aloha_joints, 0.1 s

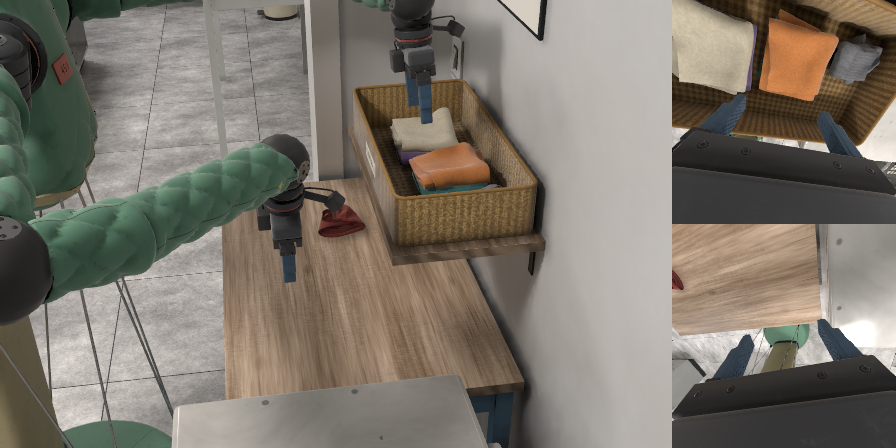R joints 82 80 -96 132 89 -70 50, 534 -353 1092, 0 25 -97, 0 -97 -25, 90. L joints 90 16 -84 89 87 -89 74, 808 -141 1250, 8 -10 -99, 1 -99 11, 101. Torso joints 857. Base. Camera 495 -1550 1871, 9 85 -52, 99 -12 -3
[1.573, 0.271, -1.468, 1.550, 1.522, -1.546, 1.294, 0.92, 1.433, 1.401, -1.671, 2.307, 1.546, -1.214, 0.876, 0.81, 0.857, 0.000, 0.000, 0.000]

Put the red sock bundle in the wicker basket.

[1.573, 0.354, -1.466, 1.650, 1.533, -1.548, 1.284, 0.92, 1.433, 1.401, -1.671, 2.307, 1.546, -1.215, 0.877, 0.81, 0.857, 0.000, 0.000, 0.000]
